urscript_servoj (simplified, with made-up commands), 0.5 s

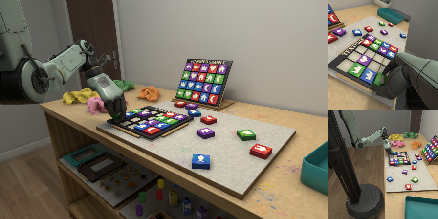R joints -40 -2 105 -28 -109 128, 433 159 64, 24 21 -95, -1 -98 -22, 24, tips 20 26 149, 19 86 149, 8 52 81, -13 50 71. Torso joints 798. Base. Camera -26 -542 348, 68 65 -33, 68 -73 -5
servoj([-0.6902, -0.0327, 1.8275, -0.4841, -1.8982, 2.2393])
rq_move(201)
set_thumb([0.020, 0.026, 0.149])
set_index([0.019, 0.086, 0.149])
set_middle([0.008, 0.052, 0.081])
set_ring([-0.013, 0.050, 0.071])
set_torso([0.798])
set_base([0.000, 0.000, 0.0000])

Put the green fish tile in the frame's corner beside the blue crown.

servoj([-0.6894, -0.0411, 1.8090, -0.4775, -1.8728, 2.2542])
rq_move(234)
set_thumb([0.020, 0.030, 0.148])
set_index([0.020, 0.083, 0.149])
set_ring([-0.013, 0.049, 0.072])
set_base([0.000, 0.000, -0.0001])
